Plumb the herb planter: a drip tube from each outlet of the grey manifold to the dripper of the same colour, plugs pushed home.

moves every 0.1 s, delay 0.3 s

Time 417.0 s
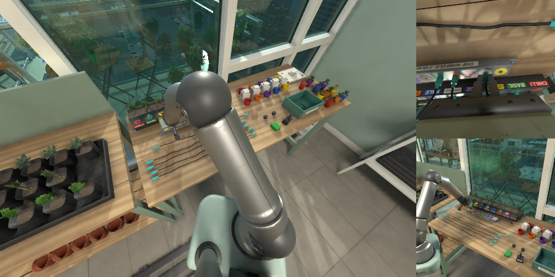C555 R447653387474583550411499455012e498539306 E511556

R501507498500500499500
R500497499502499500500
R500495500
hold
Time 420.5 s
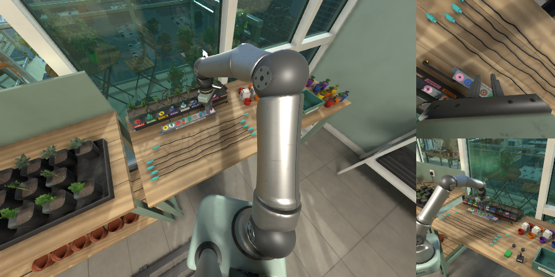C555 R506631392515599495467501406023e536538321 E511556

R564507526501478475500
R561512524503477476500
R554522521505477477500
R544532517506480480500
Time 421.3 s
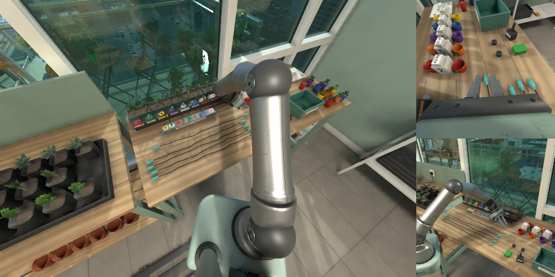C555 R559642412571565525533500406023e535547329 E511556

R500506500
hold
hold
R499505500
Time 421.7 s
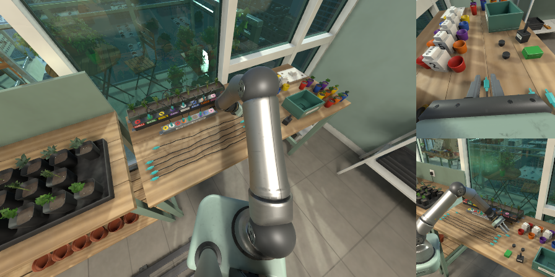C555 R563653413574557534542500409023e533553333 E511556

R499510500
R500514500500501500500
R500516500
R500512500
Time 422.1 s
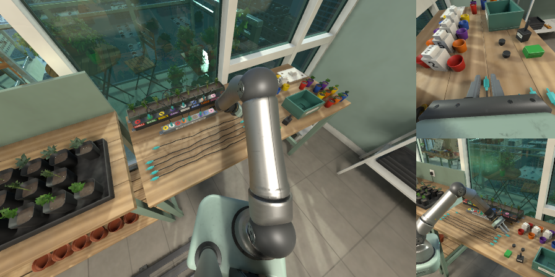C555 R563655413574558534542500409023e532554334 E511556

R500506500
R500502500
hold
R500500500500500500477
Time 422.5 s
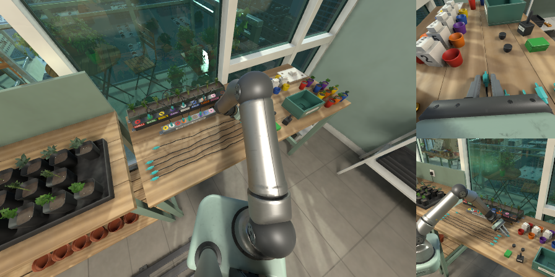C555 R563661413575558534541500409023e532558336 E511556

hold
hold
hold
hold
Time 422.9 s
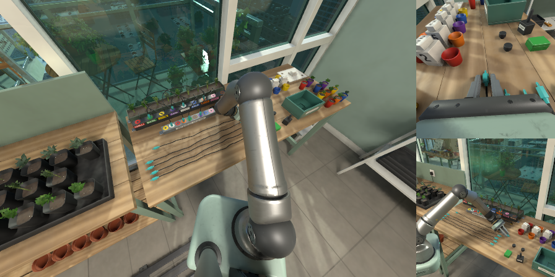C555 R563661413574558534541500409014e532558337 E511556

hold
R500494500
R500485500499502502500
R500472501498507506500
R500461502496512511500
R500454504495517517500
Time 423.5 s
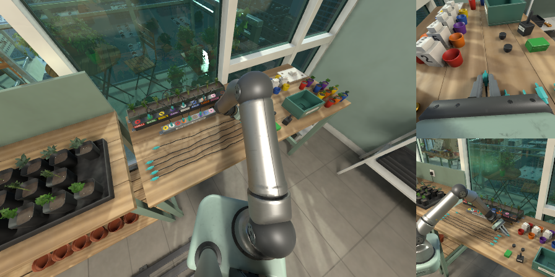C555 R563659413574558533541500409013e532557336 E511556

R499453506495520522500
R496454509496522523500
R492456512498522523500
R487461517500522524500
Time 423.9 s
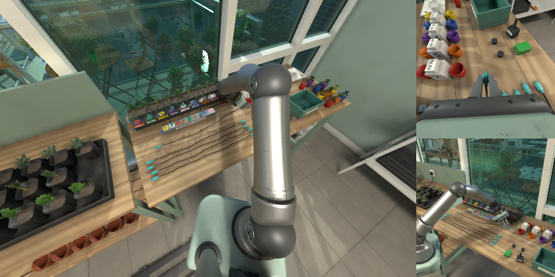C555 R563641415566574515521501402013e539550332 E511556

R484465521502522524500
R480473522504523523500
R476481521506523522500
R474487520508522521500
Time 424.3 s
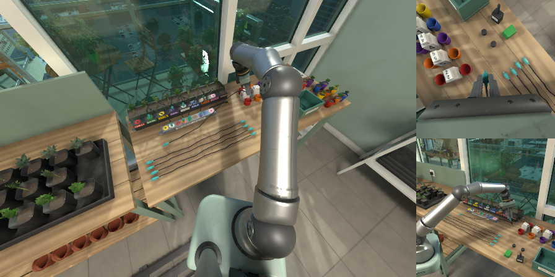C555 R558622421536593496487501401013e548553334 E511556

R473492521510522521500
R472494525512522520500
R472495531514523519500
R472500535516523518500
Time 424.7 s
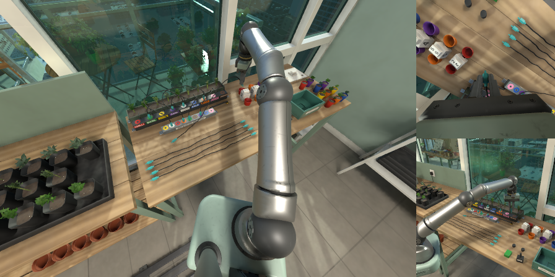C555 R547614430502600500453501411013e550564340 E511556

R475507535517522516500
R477519530517521514500e513484487
R481531522517519512500
R487542514513513508500
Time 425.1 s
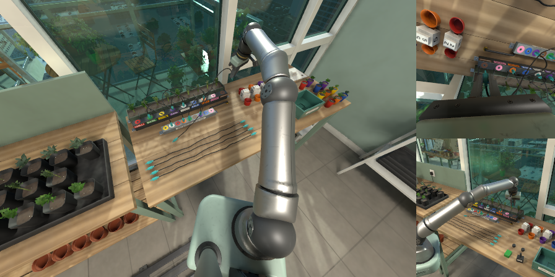C555 R535613444478594525426501433013e553564340 E511556

R491549510507507504500
R494548507503503501500
R497539504
R498526501
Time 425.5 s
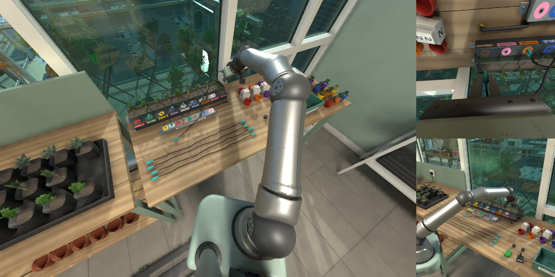C555 R528628453474583549412500453013e557559337 E511556

R500514501500500500500
R500505500
hold
hold
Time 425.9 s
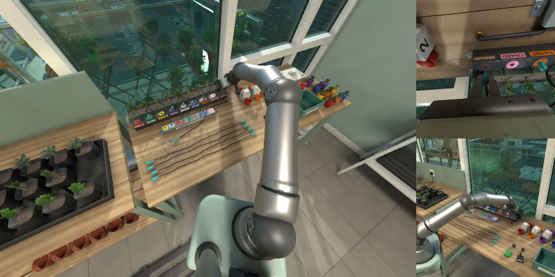C555 R527643455474582551411500454013e557566340 E511556

hold
R500502500
R500504500
R500506500
R500508500
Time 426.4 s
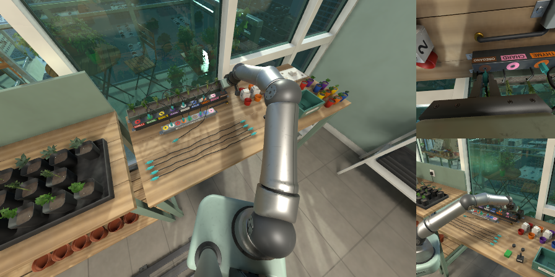C555 R527643455474582551411500455013e557566341 E511556

R501513499499500499500
R501518498497500499500
R501523497496500498500
R501528497495500498500
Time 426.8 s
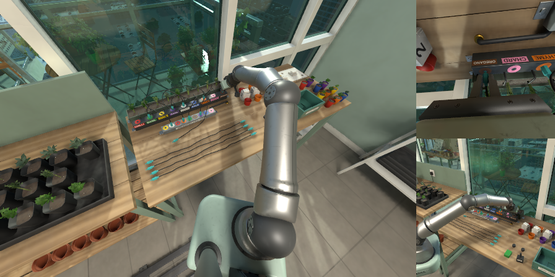C555 R527646455474582552411500455013e557567341 E511556

R501528497494500498500
R501522497495500498500
R500510498497500499500
R500498500500500501500
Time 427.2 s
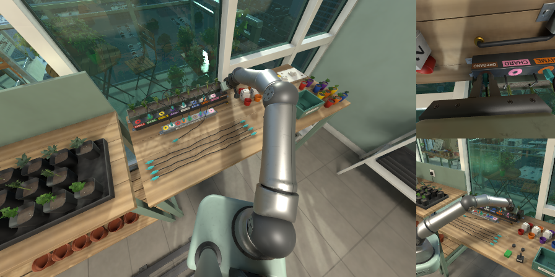C555 R527648456474582552411501455013e557569343 E511556

R500495500
hold
hold
hold
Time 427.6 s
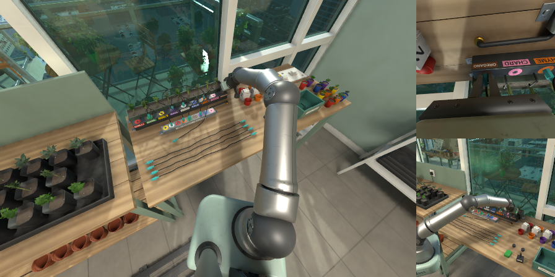C555 R527648455474582552411500455013e557568341 E511556

R500499499500500500500
hold
hold
hold
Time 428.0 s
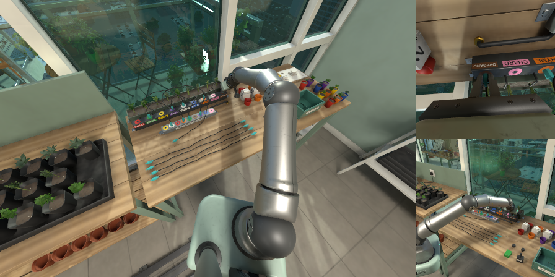C555 R527648455474582551411500455013e557568341 E511556

R500500500
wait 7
R500500500500500500510
hold
hold
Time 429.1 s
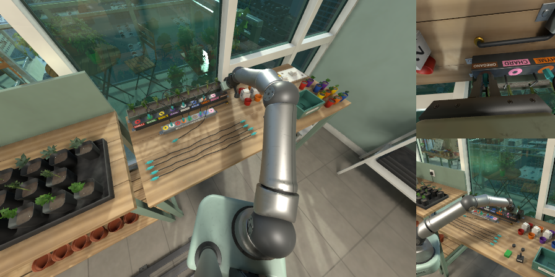C555 R527648455474582551411500455013e557568342 E511556

hold
R500500500
R500493499501500500500
R501484498
R502470495498503499500
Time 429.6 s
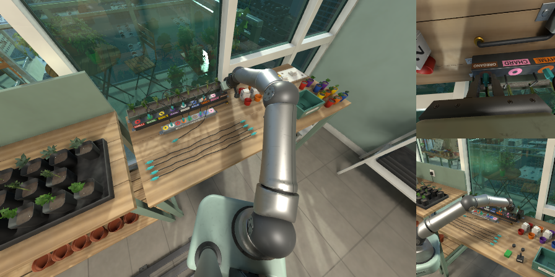C555 R527648455474582551411500455023e557568342 E511556

R502458491493506497500
R497450483489510496500
R492450476484515494500
R482460467481517494500
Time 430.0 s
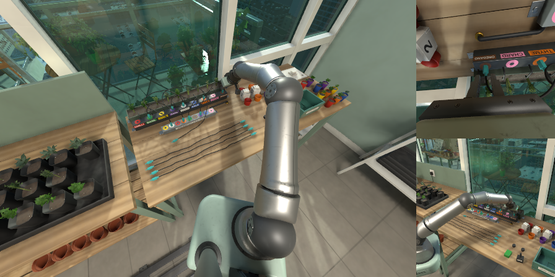C555 R527638454477583550409500458023e556564339 E511556

R471473459480518495500
R464487453479519496500
R458499450478519497500
R456506448478519499500
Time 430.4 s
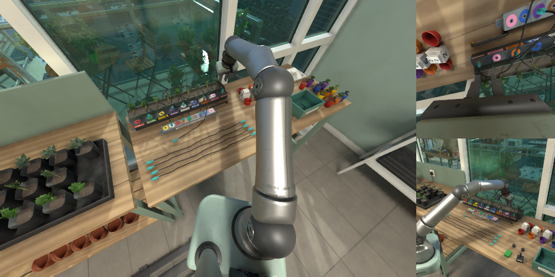C555 R522619442492595532402499479023e543554335 E511556

R456508448478519501500
R455509448477519503500
R454510447477519504500
R454510447478519506500
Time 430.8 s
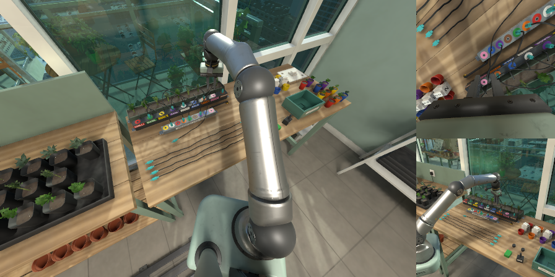C555 R503618420499600501400499508023e530552332 E511556

R454509447479519508500
R455510448479519509500
R455511448480519510500
R456517450481519512500
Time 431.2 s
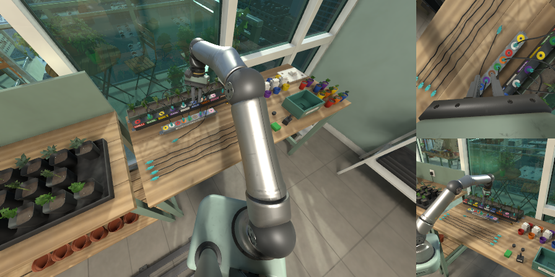C555 R483621397488595471407499536023e524553332 E511556

R460524454482519513500
R468535464483518514500
R476544473485517514500
R485547483489515512500e517522520
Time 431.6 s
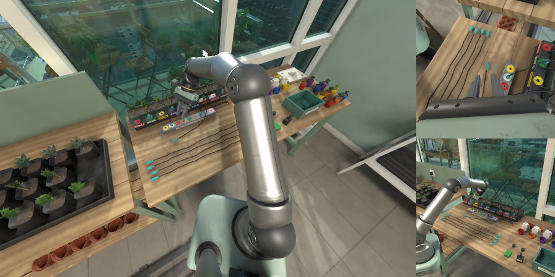C555 R464628375462579452421499562023e525549329 E511556

R492544491493511509500
R497533496496506505500
R499520499
R500508499
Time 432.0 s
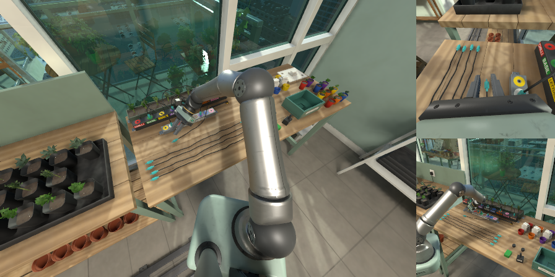C555 R454646365438561450438500578023e530554334 E511556

hold
hold
R500505500
R499511500500499500500
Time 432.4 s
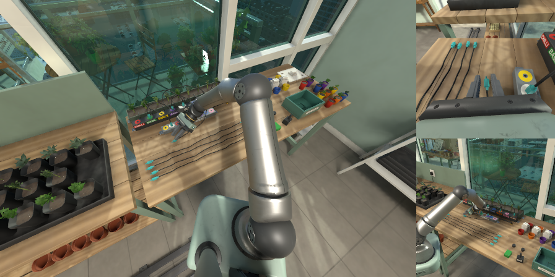C555 R454654364434558451440500580023e532560338 E511556

R499515500
R499516500
R500512500
R500506500
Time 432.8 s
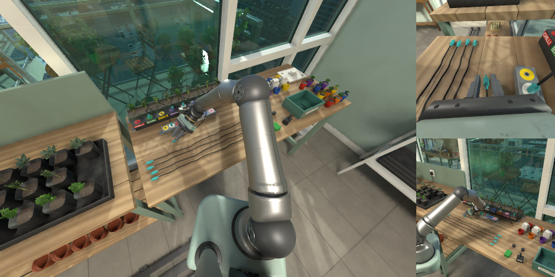C555 R454657364435558451440500580023e532561339 E511556

R500502500
hold
R500500500500499500477
hold
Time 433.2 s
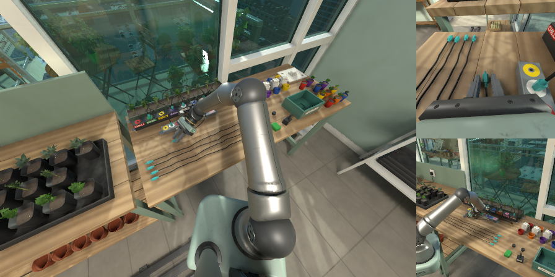C555 R453661364435557451439500580023e531565341 E511556

hold
R501500500
hold
hold
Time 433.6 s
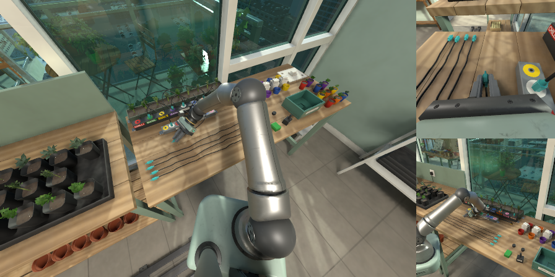C555 R453661364435557450439500579013e531565341 E511556

hold
R500492500
R499482501501498498500
R498472502506492494500
R496467504510485490500
R495466506513480487500
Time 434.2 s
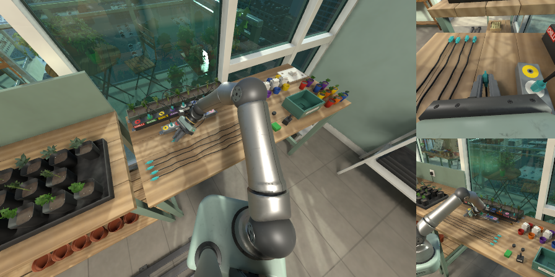C555 R454658364436558450439500579013e531564340 E511556

R494468509516478487500
R493469510518477488500
R492471512518477489500
R491474515519478491500
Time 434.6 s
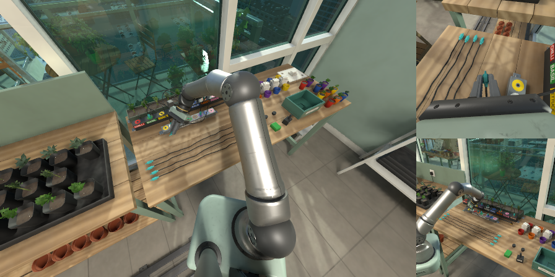C555 R452644366459575448421499562013e522556333 E511556

R490475516520478493500
R490476517521478495500
R490479519521477496500
R490481520521477498500
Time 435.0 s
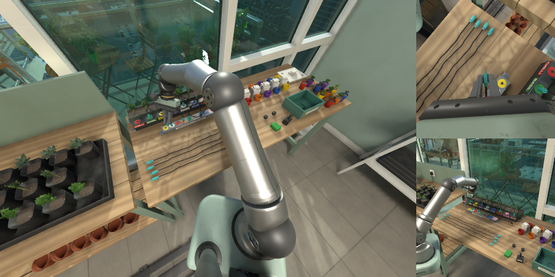C555 R448632372488592463405499531013e510552326 E511556

R490482520522478501500
R491484520522478503500
R492485521521478504500
R492486522521479506500
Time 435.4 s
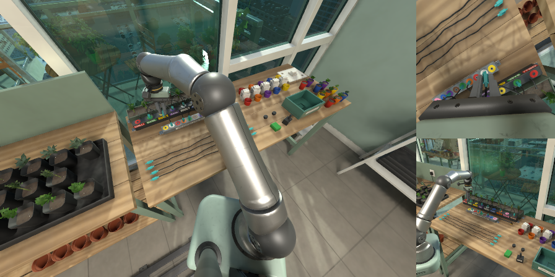C555 R444622381500600493400500496013e503548320 E511556

R493485523521481508500
R496483526523487509500
R501484530523494511500
R517490530517498509500
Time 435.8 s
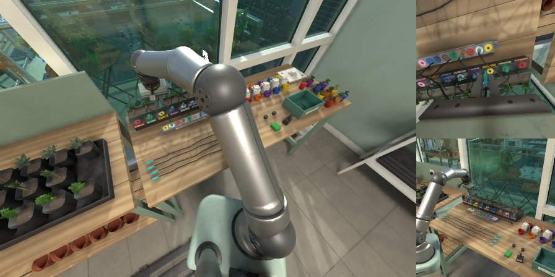C555 R440615391490596525407500463013e506540313 E511556

R535499527510499505500
R548510513504500503500
R554518499
R556524492
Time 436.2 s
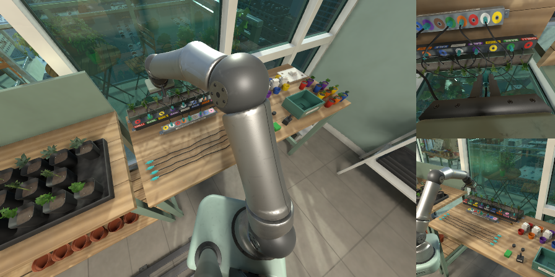C555 R445610403475583549411500455013e513534308 E511556

R554529490
R547536490
R539543492
R524549496
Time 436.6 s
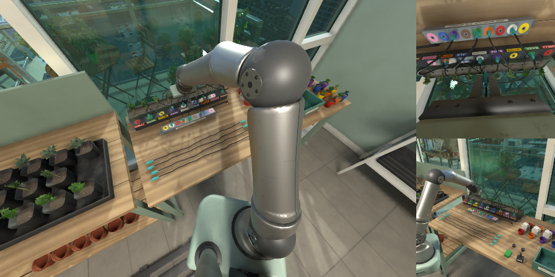C555 R469619403474582551411500455013e525528305 E511556

R510548500
R500539505
R495526509
R495515509
